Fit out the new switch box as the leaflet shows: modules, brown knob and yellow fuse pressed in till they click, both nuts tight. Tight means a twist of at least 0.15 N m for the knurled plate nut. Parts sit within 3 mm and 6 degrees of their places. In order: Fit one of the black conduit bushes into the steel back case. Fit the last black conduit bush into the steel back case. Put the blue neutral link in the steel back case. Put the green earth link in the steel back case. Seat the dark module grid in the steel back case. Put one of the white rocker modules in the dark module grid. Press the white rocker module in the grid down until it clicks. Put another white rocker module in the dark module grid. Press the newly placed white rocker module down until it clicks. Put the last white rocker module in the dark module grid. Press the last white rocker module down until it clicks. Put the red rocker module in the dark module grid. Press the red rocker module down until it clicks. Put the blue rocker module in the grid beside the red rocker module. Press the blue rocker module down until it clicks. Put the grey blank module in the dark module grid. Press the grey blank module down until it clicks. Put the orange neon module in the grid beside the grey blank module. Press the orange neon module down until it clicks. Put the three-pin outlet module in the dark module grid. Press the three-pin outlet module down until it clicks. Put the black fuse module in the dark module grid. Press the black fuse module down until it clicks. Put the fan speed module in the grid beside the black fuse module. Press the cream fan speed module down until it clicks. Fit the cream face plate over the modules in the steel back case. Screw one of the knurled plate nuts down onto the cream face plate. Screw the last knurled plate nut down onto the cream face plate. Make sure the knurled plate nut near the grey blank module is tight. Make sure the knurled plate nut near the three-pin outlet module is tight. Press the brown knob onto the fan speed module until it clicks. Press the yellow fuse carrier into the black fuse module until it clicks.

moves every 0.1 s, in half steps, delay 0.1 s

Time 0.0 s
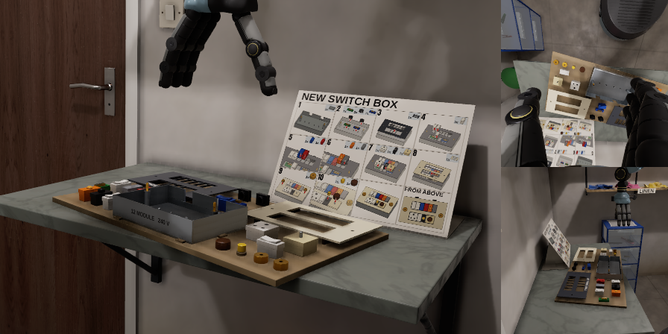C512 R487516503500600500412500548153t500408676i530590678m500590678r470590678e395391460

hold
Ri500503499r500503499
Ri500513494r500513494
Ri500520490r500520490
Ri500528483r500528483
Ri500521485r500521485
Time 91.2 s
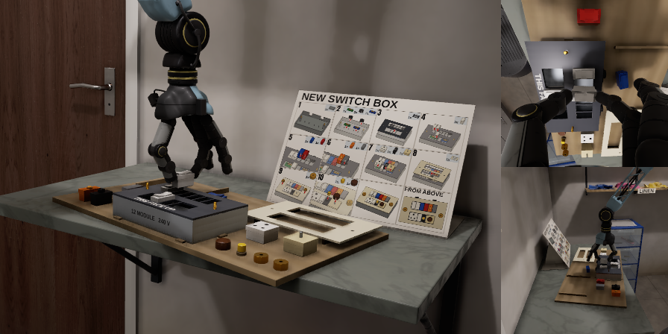C512 R466566553503600502568497573040t500467675i530595676m500530677r470595676e407410502

R496510505
R499506502
hold
R501500498
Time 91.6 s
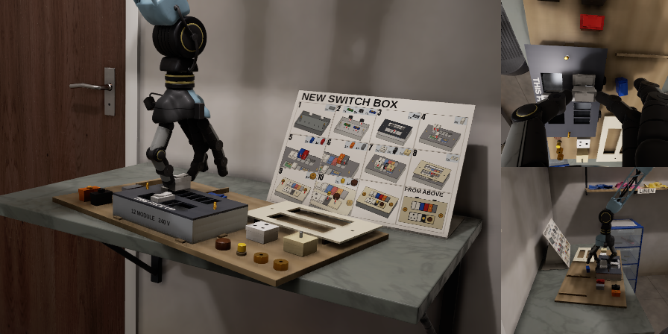C512 R465568554502600503566497575040t500467675i530595676m500530677r470595676e408411503

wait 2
R500502500
R500504500499498502500
R501506498
R501508498499500502500
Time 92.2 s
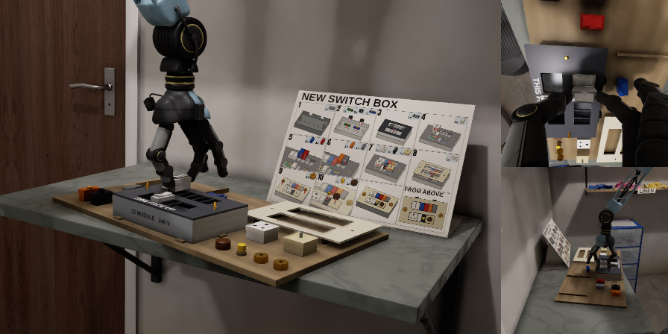C512 R465569555502600502566497575040t500467675i530595676m500530677r470595676e409411503

R501510498
R500510500
R500510500
R500510500
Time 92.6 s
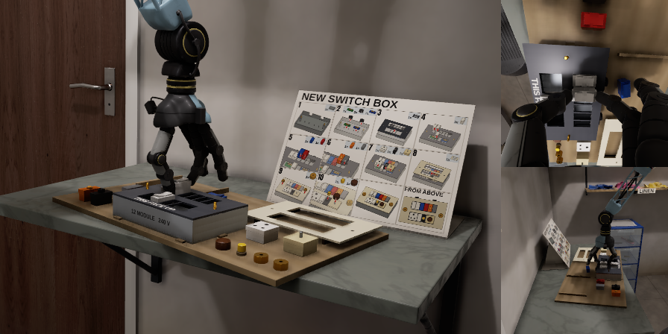C512 R465571554501600502566498575040t500467675i530595676m500530677r470595676e410412503

R500508500
R500508500
hold
hold
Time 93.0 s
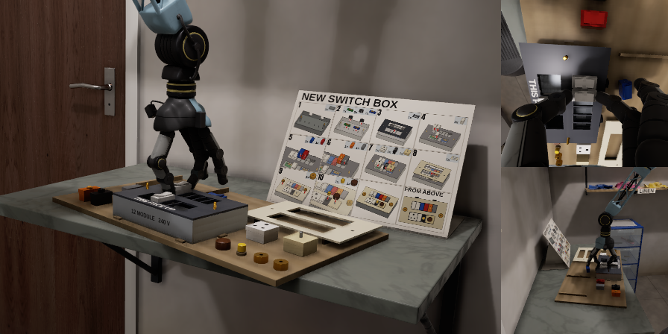C512 R465573554501600502566498575040t500467675i530595676m500530677r470595676e410414504

hold
Rt500506499m500491498
R498502499500498500500t500499500m500499500
Rm500501500
Rt500499500
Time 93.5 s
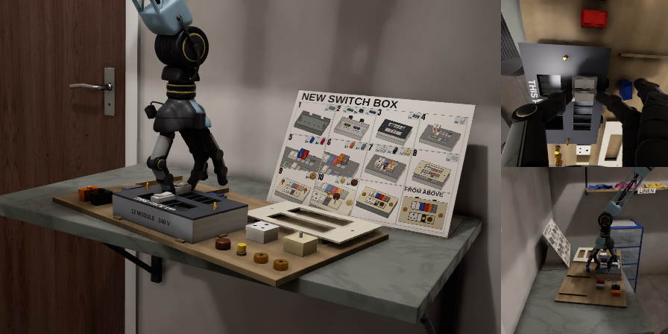C512 R465573554501600502566498575041t500467675i530595676m500531678r470595676e410414504

R500500500t500499500m500500499
R500498500500502500500t500498500m500500499
R500492500t500495500m500503500
R500486500m500503500
